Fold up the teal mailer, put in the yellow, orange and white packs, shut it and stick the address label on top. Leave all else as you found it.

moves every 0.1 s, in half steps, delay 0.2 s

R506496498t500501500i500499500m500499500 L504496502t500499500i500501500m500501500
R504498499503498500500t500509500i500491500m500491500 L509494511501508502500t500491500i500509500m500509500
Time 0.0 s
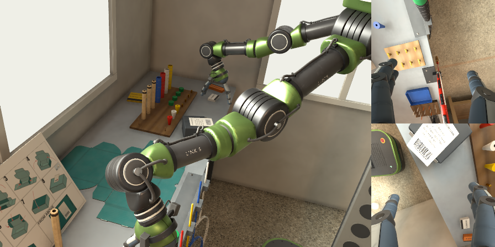C530 R552683635500600500417500555126t500425646i512574647m488574647e609597607 L494659369500600500583500445126t500575645i512426647m488426647e550592427

R504498499507494499500t500512500i500488500m500488500 L514490524504520505500t500488500i500512500m500512500
R504500502506494501500t500511500i500489500m500489500 L521490542506532508500t500489500i500511500m500511500
R507508512496496511500t500510499i500490499m500490499 L525486570507542512500t500489500i500511500m500511500
R512518524485498522500t500511500i500489500m500489500 L528484596506548513500t500489500i500511500m500511500
R515528532479494532500t500511500i500489500m500489500 L529484613506552513500t500489500i500511500m500511500
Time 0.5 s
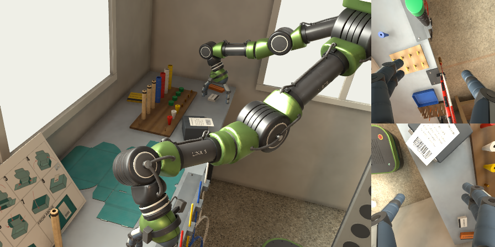C530 R551684636499600502415498553105t500438646i512560647m488560647e610599606 L496658375496600503573505432106t500562646i512439647m488439647e557607433

R518530529490480536500t500512500i500488500m500488500 L529486613504546512500t500489500i500511500m500511500
R522532521504466537500t500511500i500489500m500489500 L524490604505540509500t500489500i500511500m500511500
R524532511514458537500t500511500i500489500m500489500 L519494595505536509500t500489500i500511500m500511500
R527532509514450543500t500511500i500488500m500488500 L518496603505538509500t500489500i500511500m500511500
R535534508508440552500t500512500i500488500m500488500 L523500628505546509500t500489500i500512500m500512500
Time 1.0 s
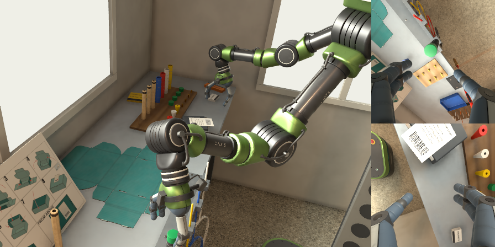C530 R554690641477597494411482542074t500454646i512545647m488545647e620611607 L500655396490599508549512414076t500547646i512454647m488454647e568624445

R544534504505428557500t500512500i500488500m500488500 L527502655506552508500t500488500i500512500m500512500
R552530494505422557500t500512500i500488500m500488500 L529504668507552505500t500488500i500512500m500512500
R555520479511416550500t500512500i500488500m500488500 L529508671507552505500t500487500i500513500m500513500
R557508462518412539500t500507498i500494499m500494499 L528514670508550504500t500495499i500504499m500504499
R554494446527410527500t500503500i500497500m500497500 L527520668510548503500t500487496i500510497m500510497
